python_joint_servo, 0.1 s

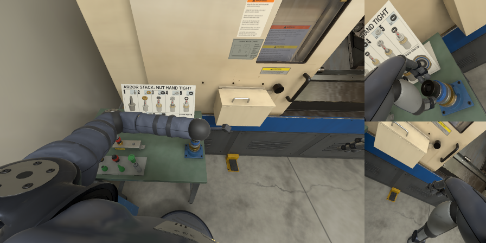R joints 6 67 19 130 71 -89 22, 423 -359 345, 0 0 -100, 98 17 0, 96, tips 15 -12 123, 21 106 124, 4 106 125, -13 107 122, -28 104 102. L joints 56 31 -78 117 24 -105 99, 479 103 163, 1 -1 -100, -91 -42 0, 36, tips 15 -21 124, 24 -72 126, 6 -72 126, -10 -40 66, -22 -40 60. Torso joints 852. Base. Head 22 50. Camera 121 29 699, 60 24 -77, 37 -93 0
right.servo_j([0.097, 1.175, 0.323, 2.275, 1.239, -1.549, 0.387])
right.gripper.move(0.096)
right.move_thumb(0.015, -0.012, 0.123)
right.move_index(0.021, 0.106, 0.124)
right.move_middle(0.004, 0.106, 0.125)
right.move_ring(-0.013, 0.107, 0.122)
right.move_little(-0.028, 0.104, 0.102)
left.servo_j([0.969, 0.536, -1.364, 2.048, 0.415, -1.837, 1.735])
left.gripper.move(0.036)
left.move_thumb(0.015, -0.021, 0.124)
left.move_index(0.024, -0.072, 0.126)
left.move_middle(0.006, -0.072, 0.126)
left.move_ring(-0.010, -0.040, 0.066)
left.move_little(-0.022, -0.040, 0.060)
torso.move(0.852)
base.move(0.000, 0.000, 0.000)
head.move(0.383, 0.872)

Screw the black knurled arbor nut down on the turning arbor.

left.servo_j([0.972, 0.549, -1.369, 2.056, 0.416, -1.807, 1.706])
left.gripper.move(0.030)
left.move_thumb(0.015, -0.025, 0.124)
left.move_index(0.024, -0.068, 0.126)
left.move_middle(0.006, -0.068, 0.126)
